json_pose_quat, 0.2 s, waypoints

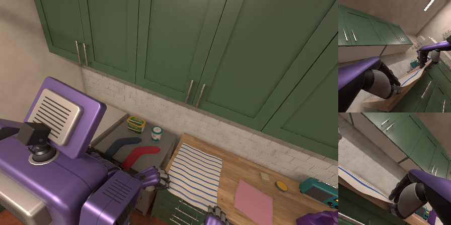R 415 -827 77, 84 -10 -53, 52 -9 85, 14, tips 26 48 218, 37 88 220, 7 90 219, -22 91 213, -49 95 191. L 417 -494 78, 44 -67 -60, -41 44 -80, 0, tips 26 -67 219, 37 -91 221, 7 -92 220, -22 -92 213, -48 -96 191. Camera -120 -542 1105, 78 22 -58, 39 -90 18
{"right": {"position": [0.415, -0.827, 0.077], "rotation": [0.356, 0.661, 0.573, 0.328], "gripper": 0.014, "thumb": [0.026, 0.048, 0.218], "index": [0.037, 0.088, 0.220], "middle": [0.007, 0.090, 0.219], "ring": [-0.022, 0.091, 0.213], "little": [-0.049, 0.095, 0.191]}, "left": {"position": [0.417, -0.494, 0.078], "rotation": [0.104, -0.299, 0.843, -0.435], "gripper": 0.000, "thumb": [0.026, -0.067, 0.219], "index": [0.037, -0.091, 0.221], "middle": [0.007, -0.092, 0.220], "ring": [-0.022, -0.092, 0.213], "little": [-0.048, -0.096, 0.191]}}

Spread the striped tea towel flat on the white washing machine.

{"right": {"position": [0.414, -0.827, 0.077], "rotation": [0.357, 0.661, 0.572, 0.329], "gripper": 0.000, "thumb": [0.027, 0.064, 0.215], "index": [0.037, 0.082, 0.218], "middle": [0.007, 0.088, 0.218], "ring": [-0.022, 0.088, 0.213], "little": [-0.049, 0.093, 0.191]}, "left": {"position": [0.416, -0.494, 0.079], "rotation": [0.105, -0.299, 0.843, -0.436], "thumb": [0.027, -0.080, 0.215], "index": [0.036, -0.082, 0.218], "middle": [0.007, -0.089, 0.218], "ring": [-0.022, -0.089, 0.213], "little": [-0.048, -0.092, 0.191]}}
